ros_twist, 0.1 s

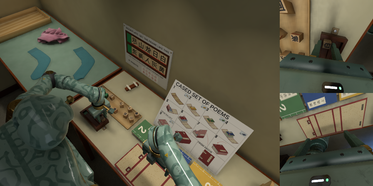R 383 -230 215, -1 0 -100, -1 -100 0, 110. L 401 194 44, -1 0 -100, -100 -1 1, 33. Base. Camera 133 -392 994, 45 46 -77, 72 -69 1

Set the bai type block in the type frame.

right_twist: {linear: {x: 0.000, y: 0.000, z: 0.000}, angular: {x: 0.00, y: 0.00, z: 0.00}}
right_gripper: {position: 0.110}
left_twist: {linear: {x: 0.000, y: 0.000, z: 0.000}, angular: {x: 0.00, y: 0.00, z: 0.00}}
left_gripper: {position: 0.038}
cmd_vel: {linear: {x: 0.000, y: 0.000}, angular: {z: 0.00}}
